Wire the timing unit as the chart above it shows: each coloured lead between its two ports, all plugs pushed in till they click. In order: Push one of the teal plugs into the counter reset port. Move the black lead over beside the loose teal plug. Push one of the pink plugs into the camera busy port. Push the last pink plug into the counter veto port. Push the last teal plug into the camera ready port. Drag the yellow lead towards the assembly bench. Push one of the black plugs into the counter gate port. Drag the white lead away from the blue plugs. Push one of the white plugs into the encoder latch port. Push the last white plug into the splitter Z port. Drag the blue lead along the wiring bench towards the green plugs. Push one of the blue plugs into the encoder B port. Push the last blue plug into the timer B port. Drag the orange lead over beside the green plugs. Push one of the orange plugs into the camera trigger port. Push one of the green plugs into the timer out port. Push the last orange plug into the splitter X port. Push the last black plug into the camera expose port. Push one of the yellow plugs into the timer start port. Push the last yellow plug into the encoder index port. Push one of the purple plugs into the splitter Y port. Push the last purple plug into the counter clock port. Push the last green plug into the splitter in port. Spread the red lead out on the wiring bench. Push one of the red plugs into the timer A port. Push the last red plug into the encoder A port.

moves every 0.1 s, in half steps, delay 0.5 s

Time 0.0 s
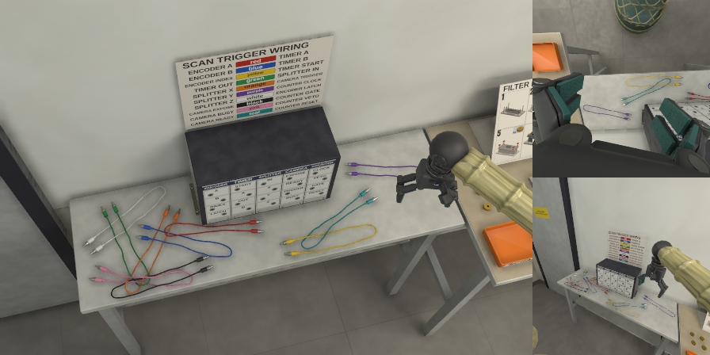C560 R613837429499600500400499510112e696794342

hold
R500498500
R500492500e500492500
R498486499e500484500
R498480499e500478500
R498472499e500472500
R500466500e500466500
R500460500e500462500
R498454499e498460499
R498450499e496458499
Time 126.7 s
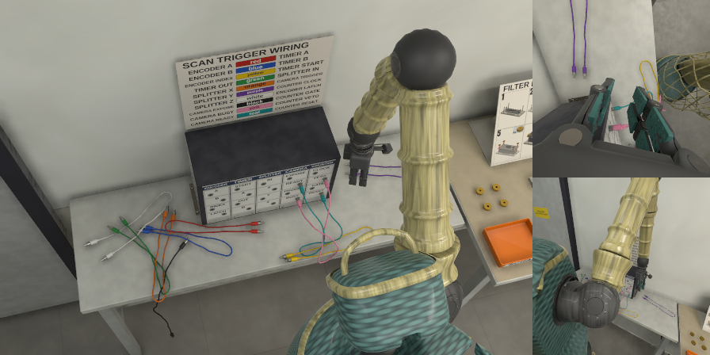C560 R584880471512599498491499400034e580709434

R525556397506446495500e323596511
R521562396503470497500e355616523
R519570412501490498500e397624536
R513568445e435608535
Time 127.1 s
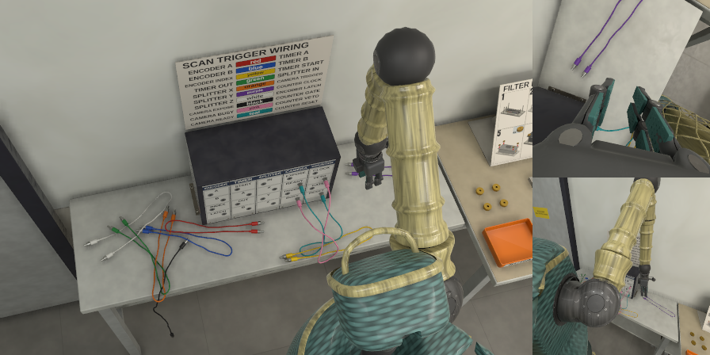C560 R594892470518598509547500412034e566719441

R508556473e462582528
R502530488e485544516
R499510496e496514507
Re501502502
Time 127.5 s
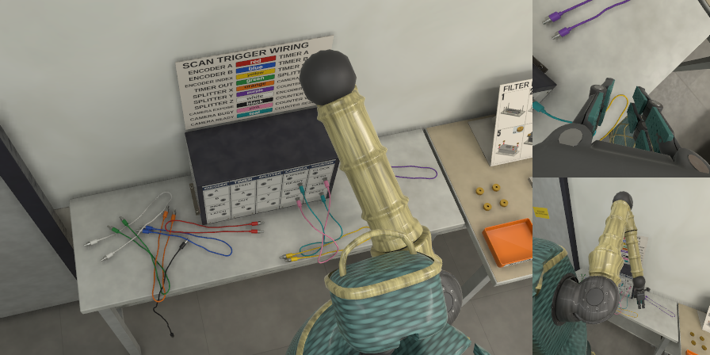C560 R598904451517597516568500427034e540736444

hold
hold
hold
R502518499500496500484
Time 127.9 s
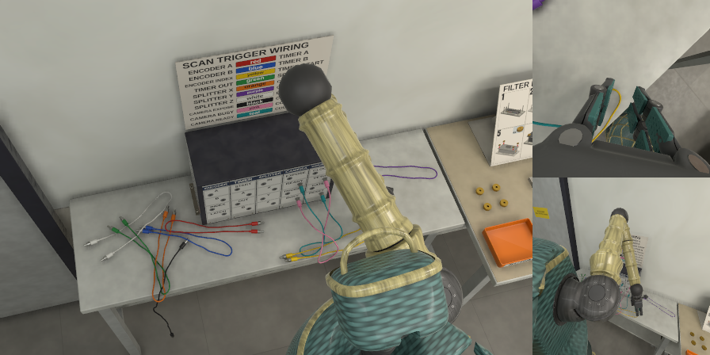C560 R599914445517597516568500427034e529755450

R504536499501494498500
R502540499501496498500
R501532498500498500500
R501524498e502528513
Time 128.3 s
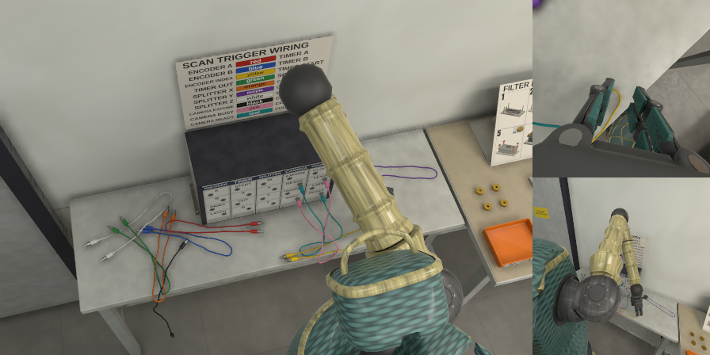C560 R599914445517597516568500427034e529755450

R501518498
R500510500
R500504500500500500482
hold
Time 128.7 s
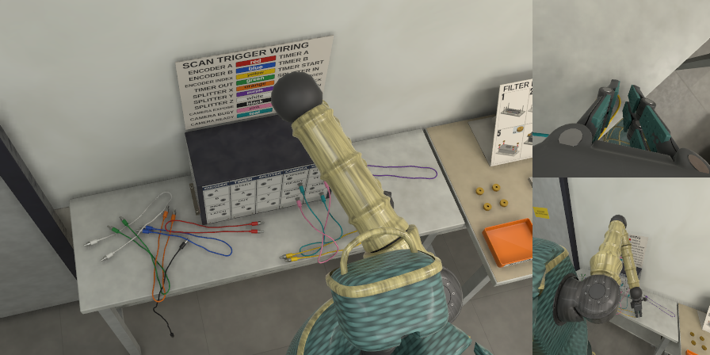C560 R600921445518597517570499429018e526764452

hold
hold
hold
R498492499
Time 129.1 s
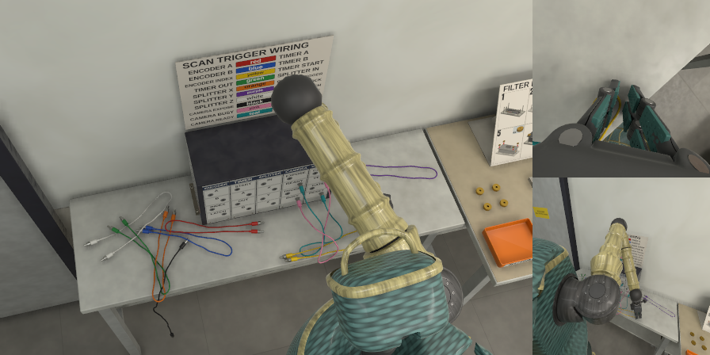C560 R600924445517597517571500429018e526769454

R499482502
R499470510
R499458523
R502436536
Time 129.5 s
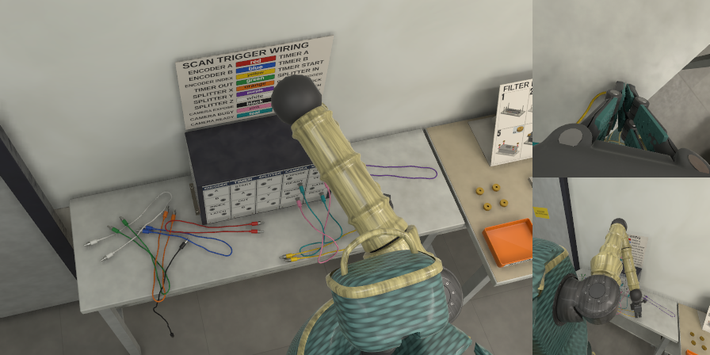C560 R600925445517597517570500429003e526769454

R504414543
R506404542e566370455
R507404538e574374449
R508408534e586378445
